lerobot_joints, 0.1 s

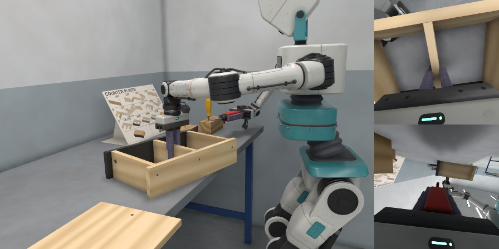R joints 24 91 -77 106 32 58 -156, 379 -273 117, 54 84 0, -84 54 0, 42. L joints 84 32 -91 82 -95 86 16, 533 178 51, 0 1 -100, 54 84 1, 18. Torso joints 318. Base. Camera 246 1254 420, 21 -95 -21, -98 -20 -3
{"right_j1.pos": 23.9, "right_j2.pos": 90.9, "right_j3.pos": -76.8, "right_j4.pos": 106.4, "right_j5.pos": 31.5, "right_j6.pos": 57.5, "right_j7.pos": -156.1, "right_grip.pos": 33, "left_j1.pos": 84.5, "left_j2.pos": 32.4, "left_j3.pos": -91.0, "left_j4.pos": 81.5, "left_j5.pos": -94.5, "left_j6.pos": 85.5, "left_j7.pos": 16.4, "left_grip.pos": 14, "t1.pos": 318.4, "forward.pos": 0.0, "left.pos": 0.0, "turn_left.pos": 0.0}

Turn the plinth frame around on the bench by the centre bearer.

{"right_j1.pos": 23.8, "right_j2.pos": 91.0, "right_j3.pos": -76.9, "right_j4.pos": 106.6, "right_j5.pos": 31.6, "right_j6.pos": 57.6, "right_j7.pos": -156.4, "right_grip.pos": 25, "left_j1.pos": 85.2, "left_j2.pos": 32.8, "left_j3.pos": -90.3, "left_j4.pos": 82.0, "left_j5.pos": -93.7, "left_j6.pos": 86.3, "left_j7.pos": 16.3, "left_grip.pos": 0, "t1.pos": 319.1, "forward.pos": 0.1, "left.pos": 0.0, "turn_left.pos": 0.0}
